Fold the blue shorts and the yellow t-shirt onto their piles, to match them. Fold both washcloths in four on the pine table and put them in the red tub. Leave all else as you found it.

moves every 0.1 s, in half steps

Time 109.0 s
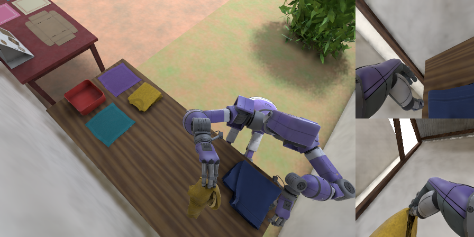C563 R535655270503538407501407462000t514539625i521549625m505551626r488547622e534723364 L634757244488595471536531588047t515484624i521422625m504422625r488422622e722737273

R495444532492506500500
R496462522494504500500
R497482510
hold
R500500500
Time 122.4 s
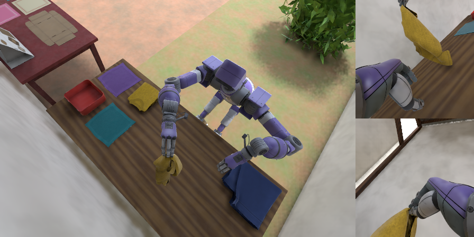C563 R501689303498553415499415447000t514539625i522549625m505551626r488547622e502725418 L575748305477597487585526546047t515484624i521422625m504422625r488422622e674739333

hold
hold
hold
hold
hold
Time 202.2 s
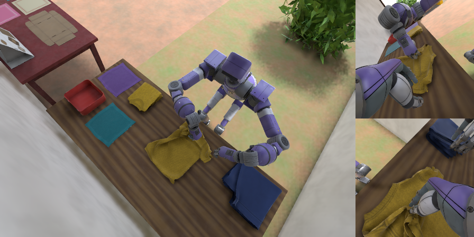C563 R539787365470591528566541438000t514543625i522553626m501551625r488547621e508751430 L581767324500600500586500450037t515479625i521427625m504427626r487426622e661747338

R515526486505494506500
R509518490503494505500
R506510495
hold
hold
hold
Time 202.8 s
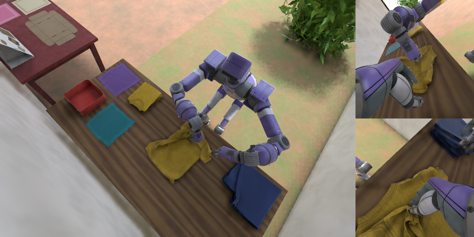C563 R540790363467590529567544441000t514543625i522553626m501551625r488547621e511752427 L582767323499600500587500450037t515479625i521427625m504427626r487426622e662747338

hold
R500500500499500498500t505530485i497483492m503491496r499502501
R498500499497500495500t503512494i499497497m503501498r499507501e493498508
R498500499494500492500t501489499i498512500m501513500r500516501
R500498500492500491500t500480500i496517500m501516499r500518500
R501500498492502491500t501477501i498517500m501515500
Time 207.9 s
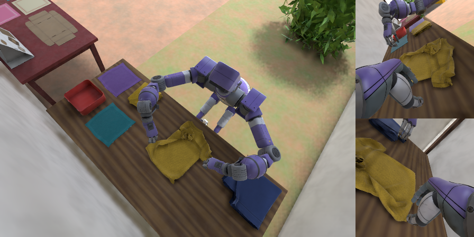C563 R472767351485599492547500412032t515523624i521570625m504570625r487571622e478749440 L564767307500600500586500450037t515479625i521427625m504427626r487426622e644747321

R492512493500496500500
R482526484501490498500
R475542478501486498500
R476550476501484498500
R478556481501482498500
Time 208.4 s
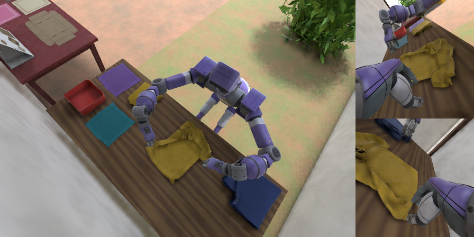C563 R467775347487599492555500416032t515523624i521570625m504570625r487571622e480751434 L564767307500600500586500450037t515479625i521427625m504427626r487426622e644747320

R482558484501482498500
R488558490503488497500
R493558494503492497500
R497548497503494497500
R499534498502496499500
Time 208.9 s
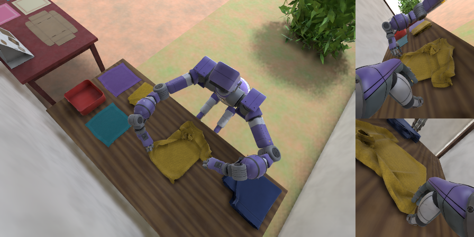C563 R464790344492599493564499423032t515523624i521570625m504570625r487571622e484756427 L564767307500600500586500450037t515479625i521427625m504427626r487426622e644747320

R501516498
R500506500
R499500502500500500500
hold
hold
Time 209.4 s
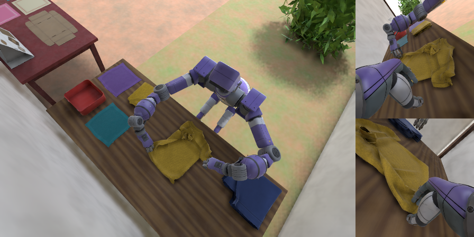C563 R464792344492599493565500424032t515523624i521570625m504570625r487571622e484757427 L564767307500600500586500450037t515479625i521427625m504427626r487426622e644747320

hold
R499502498
R499506498
R500508500
R500508500
R498508499
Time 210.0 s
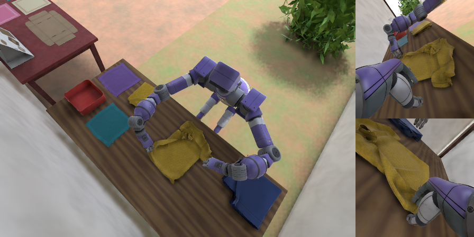C563 R464794344492599493565500424032t515523624i521570625m504570625r487571622e484757427 L564767307500600500586500450037t515479625i521427625m504427626r487426622e644747320

R500508500
R500508500
R498508499
R498508499
hold
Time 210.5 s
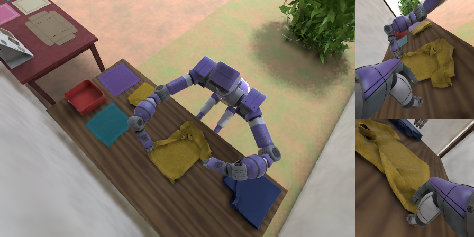C563 R464794344492599492565499424031t515523624i521569625m504570625r487571622e484757426 L564767307500600500586500450037t515479625i521427625m504427626r487426622e644747320

Ri499502501
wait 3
Rt500505500i500495500m500496500r500494500
R500510500
Rt500505500i500494500m500496501r500494500
R498510499t500504500i501494500m500496501r500494500
R498510499t500504500i501494500m500495500r500494500
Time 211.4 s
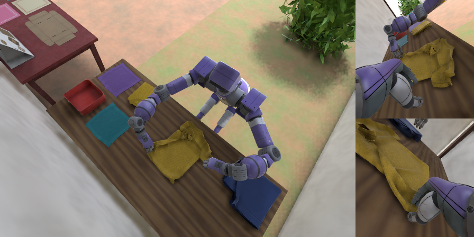C563 R465794343492599492565499424021t515529624i521564626m504566626r487564622e485758426 L564767307500600500586500450037t515479625i521427625m504427626r487426622e644747320

R500510500t500504500i500494500m500494500r500494500
Rt500504500i500493500m500494500r500494500
R499510502t500504500i500493500m500495500r500494500
R499510502t499504500i500493500m500494500r500494500
R500510500t499505500i500493499m500494499r500494499
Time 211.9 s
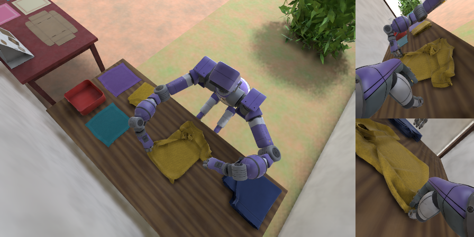C563 R465794343492599492565499424007t515535624i521556626m504557626r487554622e485758426 L564767307500600500586500450037t515479625i521427625m504427626r487426622e644747320

Rt500505500i500492499m500494500r500494499
Rt500505500i500493498m500494500r500495500
Rt500506500i500498500m500495500
Rt500507500i500500499m500494500
Rt500509499m500496499
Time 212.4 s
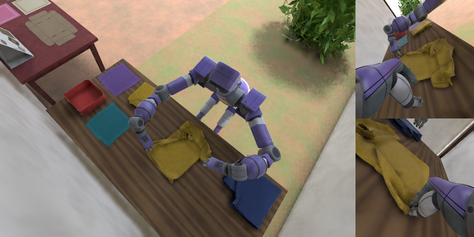C563 R465794343492599492565499424000t515538626i521551626m504550626r487547622e485757426 L564767307500600500586500450037t515479625i521427625m504427626r487426622e644747320

Rt501511496i499494498m501496498
Rt503523490i498485495m501494496
Rt505534483i498479491m501491495
Rt506533482i498478490m501491495
hold
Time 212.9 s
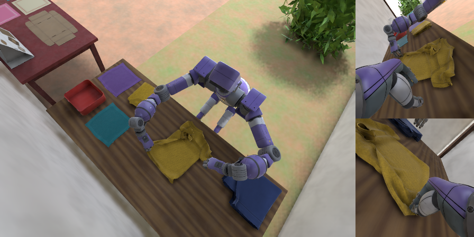C563 R465794343492599492565500424000t513547623i520548625m503547625r487547622e485758426 L564767307500600500586500450037t515479625i521427625m504427626r487426622e644747320

hold
Rm502490494
hold
hold
hold
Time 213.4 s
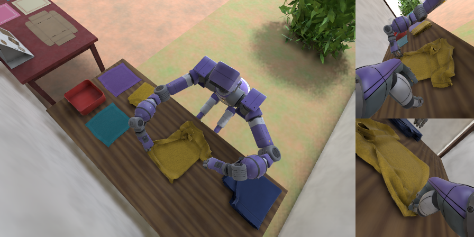C563 R465794343492599493565500424000t512549622i522547624m502547625r487547622e485758426 L564767307500600500586500450037t515479625i521427625m504427626r487426622e644747320

R498496499504498501500
R499484498505498504500
R500472494507496506500
R500466492510494507500
R503466482514494510500m503490495
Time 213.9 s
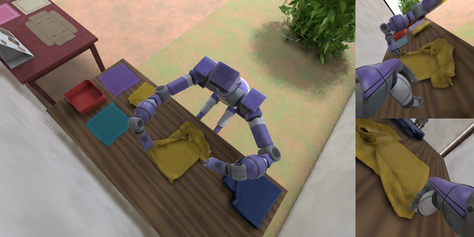C563 R465789342488599498567506426000t512549622i521546624m502547625r487547622e486752421 L564767307500600500586500450037t515479625i521427625m504427626r487426622e644747320

R507472475516494515500
R512476466518494518500
R515480463516494515500t503495502i500504501m502503500r500504500
R516484467513496514500e591436412
R511492484508498509500e565456448
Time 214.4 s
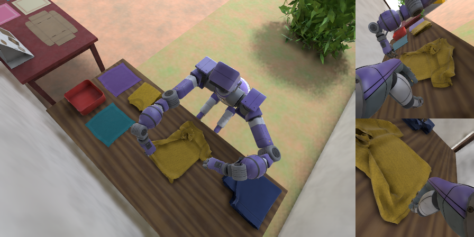C563 R467783334475596511568525432000t513547623i522551626m503550625r487550622e503737401 L564767307500600500586500450037t515479625i521427625m504427626r487426622e644747320

Rt503512495i498490496m501496497e526484483
Ri498490496m500496498
Rt502505498i499494498m500498499
Rt501497500i500499499m500501500
Rt501496500i500499500m500501500
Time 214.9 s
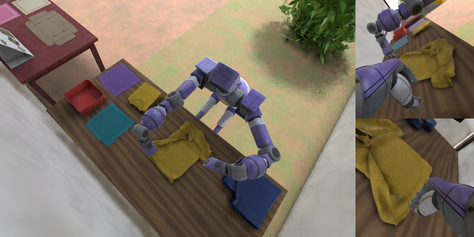C563 R468783334474596512568527432000t513548622i522551626m503550625r487551622e506735399 L564767307500600500586500450037t515479625i521427625m504427626r487426622e643748320

R500502500t501497500i500499500
Rt500499500m499500500e507494498
Rt500499500 B506499500
B518497500
Ri500499500 B530494500
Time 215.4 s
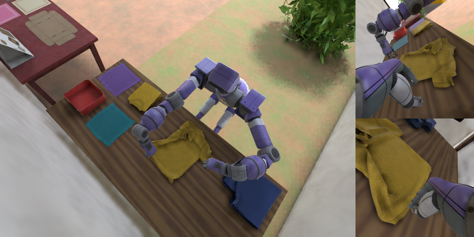C563 R466782332473596512568527432000t513546622i522551626m503550625r487551622e504734396 L562766305499600499586500450037t515479625i521427625m504427626r487426622e641748318

Rm500501501 B534494500
B527495500
Rt500499500
Ri501501500
hold
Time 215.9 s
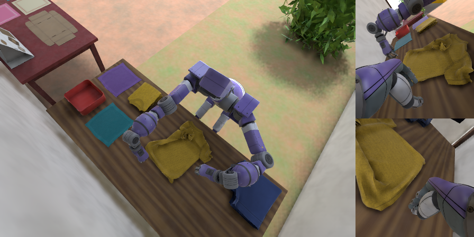C563 R457783325474596512568527432000t512545622i523550626m503551626r487551622e495734390 L553767298500600500586500450037t515479625i521427625m504427626r487426622e632748312

hold
hold
hold
hold
R495496503499502498500t500499500i501505502e465538527 L492500506r500501500
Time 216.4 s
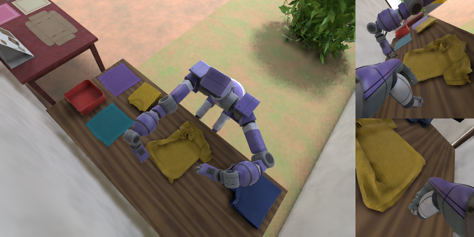C563 R457783326474596512568527432000t512544622i523548625m502551626r487551622e496734390 L553767298500600500586500450037t515479625i521427625m504427626r487426622e633748312

R494492515497504497500t500491501i502510503m499507501r500507500e432572553 L482500511
R494496527499504498500t500480501i502520503m500516501r500517501 L477500514498498499500
R491488529496504499500t501476501i501523501m500518500r500520500 L479500515498498501500
R491486543495506494500i499516500 L462504524498496501500
R483476566492512493500i499509499m501509499r500508499 L437502538497494503500
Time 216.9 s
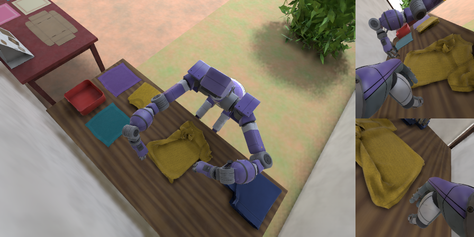C563 R455780332476597510566523429032t513522623i524570628m502569626r487570622e481749403 L546767302499600498587500451037t515479625i521427625m504427626r487427622e629748311

R474472580488516490500i498504498e444540590 L422500546495494503500
R476472581488516490500t501500501i498501498 L421502550495494503500
R480474575488514490500 L421504548495494503500
R481476572488514490500m501500500 L422504544495494503500e444492498
R479478571490514491500 L420506543495494503500
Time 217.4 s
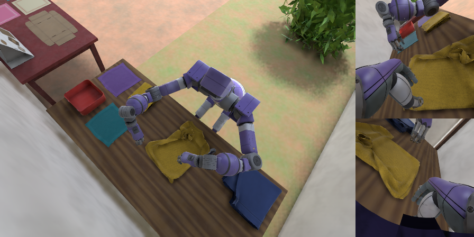C563 R449773353484599501556510418039t514520624i522574626m503574626r487573622e470758426 L524768315498600494590499457037t515479625i521427625m504427626r487427622e613748310

R480480567490514491500t501501500i499499499m501499499 L422506544495494503500
R481484563490516491500 L422506544497496503500
R482488561494516492500i500499500 L420506543497498503500
R483490558498514491500 L423510542
R484490556500514492500 L421512541
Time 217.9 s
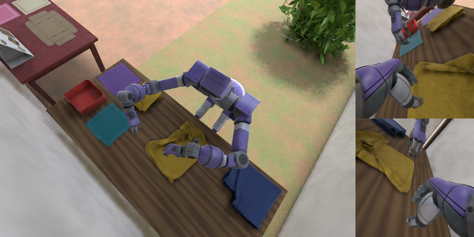C563 R445768370492600496544500410037t515520624i521573625m504572625r487573622e467762442 L503770327497600491591499459037t515479625i521427625m504427626r487427622e594747312

R485490552502514494500 L422514539499502502500e431494523
R487490550504514495500 L422516539
R487492550504514495500 L420518539499502502500
R486494548502512494500 L420522537
R487496544502512494500e500492544 L422524537499502502500
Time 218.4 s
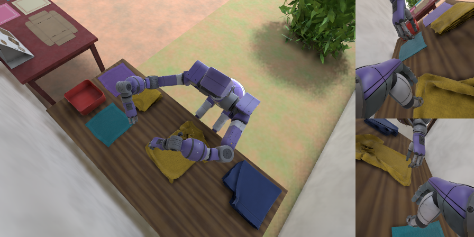C563 R441766384496600498532499405037t515520624i521572626m504572625r487573622e466762453 L481774337496600491591500458037t515479625i521427625m504427626r487427622e574747321

R488496542502514494500 L420524537
R490496535502512494500 L435520529
R495498524501508496500 L454516520
R499500512 L476510510500502500500
R499500504502502501500 L491502503
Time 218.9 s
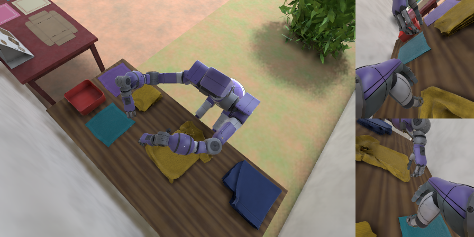C563 R439765392500600499524499403037t515520624i521572626m504572625r487573622e466761460 L466779344496600491590500457037t515479625i521427625m504427626r487427622e560747331

L498500499499500502500
hold
hold
L499508502501504498500
L499520504503508497500
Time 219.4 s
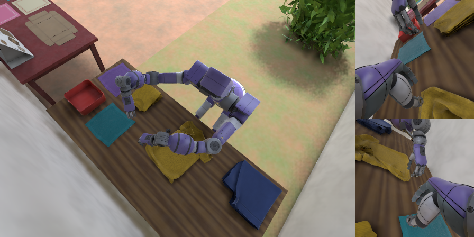C563 R439765392500600500523500403037t515520624i521572626m504572625r487573622e466761460 L466780344496599491590500456037t515479625i521427625m504427626r487427622e560748332

L499530504506514495500
L499538504506518493500
L498540506507518492500
L498538506507516492500e481500522
L498530506504514495500e485492516
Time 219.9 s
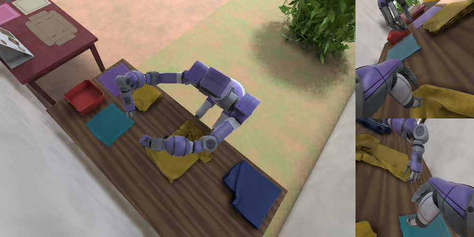C563 R439765392500600500523500403037t515520624i521572626m504572625r487573622e466761460 L465790346501600497582497443037t515479625i521427625m504427626r487427622e555751337

L499520502501510496500
hold
L499504502
hold
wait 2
L500504500
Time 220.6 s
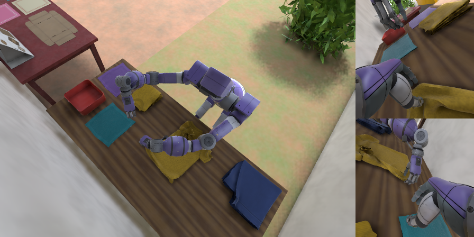C563 R439765392500600500523500403037t515520624i521572626m504572625r487573622e466761460 L465793346503600498579496439037t515479625i521427625m504427626r487427622e554750339

L500506500
L501508498
L501508498
L500508500
L500506500
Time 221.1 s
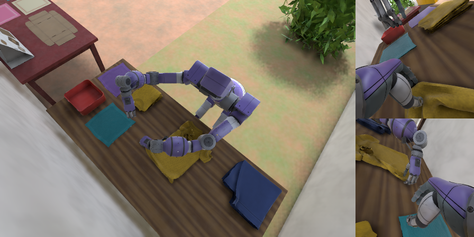C563 R439765392500600500523500403037t515520624i521572626m504572625r487573622e466761460 L465794346503600498579496439037t515479625i521427625m504427626r487427622e554751339

L500508500
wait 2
Lt500499500
hold
Lm499500500
L500510500
Lm499499500
Lm500499500
hold
L501508498t500496499i500501500m500502500r500503500
L502508499t500494499i500504500m500504500r500506500
L503508497t500495500m500505500
